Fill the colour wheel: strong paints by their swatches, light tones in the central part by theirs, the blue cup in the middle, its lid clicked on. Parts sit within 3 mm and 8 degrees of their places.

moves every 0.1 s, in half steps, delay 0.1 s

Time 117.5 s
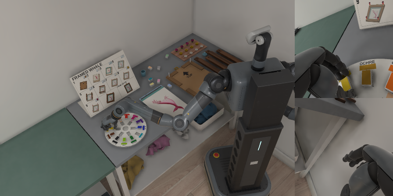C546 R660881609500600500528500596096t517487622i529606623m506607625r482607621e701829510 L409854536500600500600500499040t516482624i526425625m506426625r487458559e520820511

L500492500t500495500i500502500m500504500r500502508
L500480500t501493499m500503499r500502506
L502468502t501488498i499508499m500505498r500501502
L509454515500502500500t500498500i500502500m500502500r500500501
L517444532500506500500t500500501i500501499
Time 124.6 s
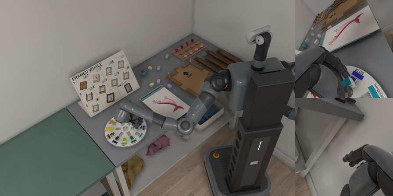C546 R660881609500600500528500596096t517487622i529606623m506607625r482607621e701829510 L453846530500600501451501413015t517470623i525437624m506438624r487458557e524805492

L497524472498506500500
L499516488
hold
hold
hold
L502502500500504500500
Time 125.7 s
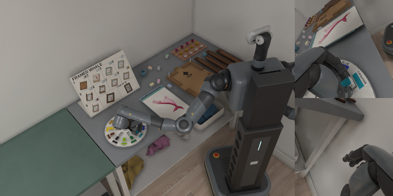C546 R660881609500600500528500596096t517487622i529606623m506607625r482607621e701829510 L453852524500600500445500417015t517470623i525437624m506438624r487458557e523805493

L500506500
L500506500
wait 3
L502500500t501493498i500504499m500503499
L502502500t500501500i500501500m500501500
L500502500i500499500m500499500
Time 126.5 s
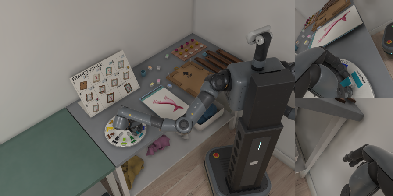C546 R660881609500600500528500596096t517487622i529606623m506607625r482607621e701829510 L453853524500600500445500417015t517470623i525437624m506438624r487458557e523805493

Lt500501500i500498500m500498500
Lt500501500i500497500m500497500
Lt500502500i500497500m500497500
Lt500506500i501494500m500493500r500501504
L500498498r500501505
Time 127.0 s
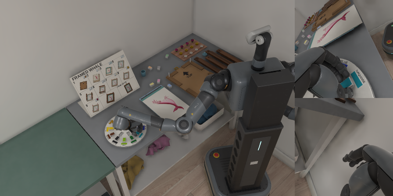C546 R660881609500600500528500596096t517487622i529606623m506607625r482607621e701829510 L453854523500600500445500417021t517472623i525434625m506435624r487458557e523805493

L498496498i500496500m500495500r500501505
L500490500t500499500i500500501m500499500r500501506
L500482500t500499500i500501500m500501500
L502476502r500500504
L507476513
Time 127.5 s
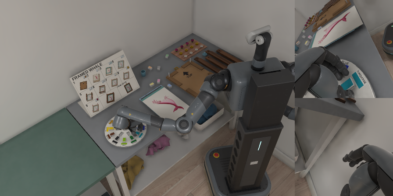C546 R660881609500600500528500596096t517487622i529606623m506607625r482607621e701829510 L452852523500600500445500417030t517476623i526430625m506429624r487460565e522805493

L514480527500502500500
L526486548
L536492569500504500500
L545494584500506500500
L548494593502508500500e508514501
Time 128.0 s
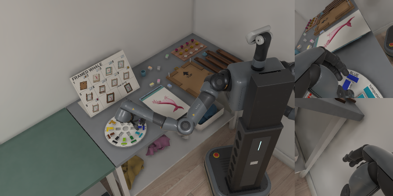C546 R660881609500600500528500596096t517487622i529606623m506607625r482607621e701829510 L458847533500600500443500418029t517476623i526431625m506430624r487460567e525806492

L550496597502508500500
L550496597500508500500
L550498597500508500500
L552498597502508498500
L552498597502508498500
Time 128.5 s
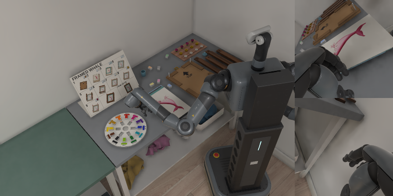C546 R660881609500600500528500596096t517487622i529606623m506607625r482607621e701829510 L471846559499600499437499422029t517476623i526431625m506430624r487460567e525810494

L550498597502508500500
L550500595502510500500
L550500597502510500500
L550500597500508500500
L552502597500508500500e470502545
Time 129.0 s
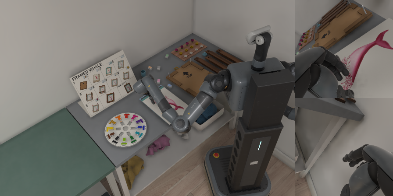C546 R660881609500600500528500596096t517487622i529606623m506607625r482607621e701829510 L484846585500600500431500428029t517476623i526431625m506430624r487460567e520814502

L550504597502508500500e469500549
L550504597502508500500
L550504595502508500500
L550506593502508500500
L545508582502506500500
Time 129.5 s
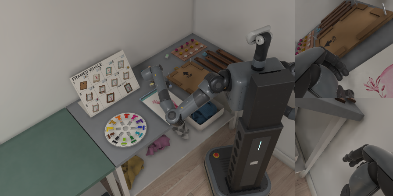C546 R660881609500600500528500596096t517487622i529606623m506607625r482607621e701829510 L499847613500600499425499434029t517476623i526431625m506430624r487460567e510814521

L536510569
L526510548502502498500
L517510532
L507506515
hold
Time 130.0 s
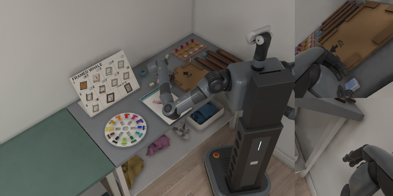C546 R660881609500600500528500596096t517487622i529606623m506607625r482607621e701829510 L507850627500600500423500436029t517476623i526431625m506430624r487460567e508815530

L500500500
hold
hold
L502508500500498500500
L504518500500496500500
L506526499
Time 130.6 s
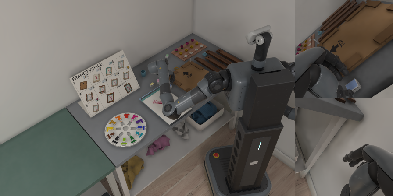C546 R660881609500600500528500596096t517487622i529606623m506607625r482607621e701829510 L507851628500600500424500435029t517476623i526431625m506430624r487460567e509816530

L504526498t500498500i500502500m500503500
L500520500t500496500i500505500m500505500
L500512502m500505500
L500506500t500496500i500505500m500505500
Lt500497500i500505500m500505500
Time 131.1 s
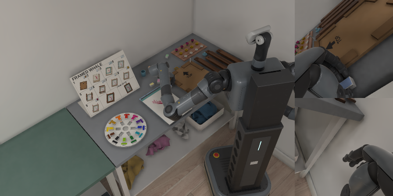C546 R660881609500600500528500596096t517487622i529606623m506607625r482607621e701829510 L507856628500600500425500434022t517473623i525434625m506435625r487460567e510817529

Lt500497500i500505500m500505500
Lt500501500i500503500m500501500
Lt500495499i500502499m500502499r500500499
L500498500t501488497i500504498m500504498r500500497
L500486500t502483495i500506498m500506497
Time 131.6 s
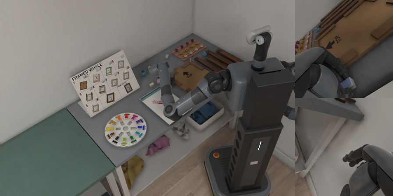C546 R660881609500600500528500596096t517487622i529606623m506607625r482607621e701829510 L507857628500600500425500434018t517473624i525439625m506438625r487460567e510817529

L497472494500498502500r500500497
L484460476500494502500i499508498m500507497r500500497
L472452457500488500500t501486496m500508497r500500497
L456452436500482500500r500500497
L445458421498480500500r500500497
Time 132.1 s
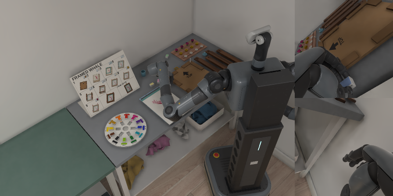C546 R660881609500600500528500596096t517487622i529606623m506607625r482607621e701829510 L503847621500600500429500430015t517470623i525438625m506438624r487459561e510815521

L440468412498478500500
L438476408500476500500r500499497
L438484408500476500500
L436488408498476500500
L436492408498476500500r500499499
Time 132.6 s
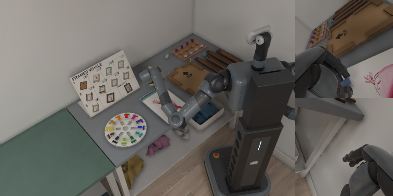C546 R660881609500600500528500596096t517487622i529606623m506607625r482607621e701829510 L489840600499600501444500417015t517470623i525438625m506439624r487459557e516814508

L436494408498474500500
L438498408498474500500
L438502406498474500500
L438504408500474500500
L436506408500474500500
